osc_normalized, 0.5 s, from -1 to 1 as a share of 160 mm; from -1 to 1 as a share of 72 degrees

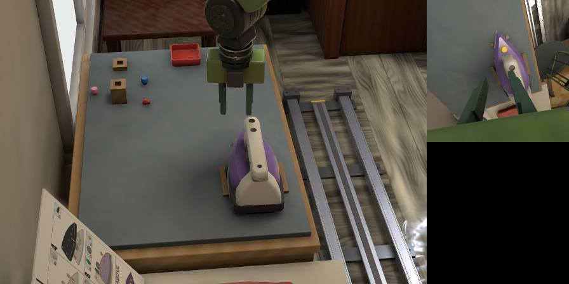R 667 -13 157, -2 -1 -100, -86 -50 2, 40. Base. Camera 70 962 1054, 42 -63 -65, -83 -55 0

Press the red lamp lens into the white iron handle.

[0.776, -0.146, 0.042, -0.041, 0.020, -0.440, 0.55, 0.000, 0.000, 0.000]
